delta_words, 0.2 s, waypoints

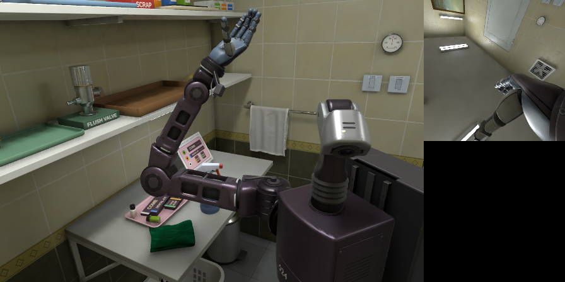R 67 -15 712, 15 -91 -38, 81 -10 58, 81, tips 13 -10 103, 18 89 104, 3 90 105, -10 90 102, -24 88 86. Base. Camera 1564, -2 37 93, 100 4 0

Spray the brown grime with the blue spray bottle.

R left 15 down 19 away 63 tipnear 14 ccw 3 tipleft 1t500500500i500500500m500500500r500501500l500500500 B500500500
